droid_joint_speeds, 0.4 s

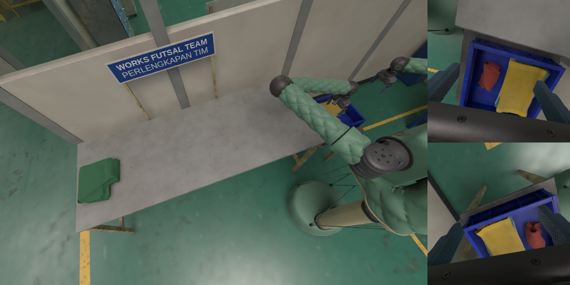R joints 68 82 -83 118 80 -77 -43, 597 -511 996, 0 1 -100, -98 18 0, 110. L joints 93 19 -109 121 82 -73 14, 536 -88 1012, 0 0 -100, 100 3 0, 110. Torso joints 810. Base. Camera 0 905 2160, 46 -7 -88, -33 -94 -9

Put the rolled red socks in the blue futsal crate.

done
